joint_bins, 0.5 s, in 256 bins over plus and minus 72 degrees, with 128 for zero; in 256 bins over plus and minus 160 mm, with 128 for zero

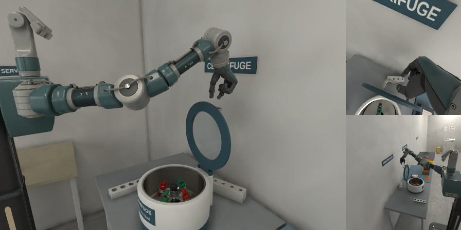R joints 91 37 -30 37 56 -99 0, 674 -386 483, -17 32 -93, 98 -3 -19, 12, tips 15 28 124, 15 65 125, 6 44 75, -10 40 66, -22 39 59. Torso joints 783. Base. Camera 132 -966 605, 49 83 -25, 86 -51 -3

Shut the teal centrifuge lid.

122 131 130 136 130 128 130 32 128 128 128 128 128 128 128 128 128 128 128 128 128 128 128 128 128 128 128
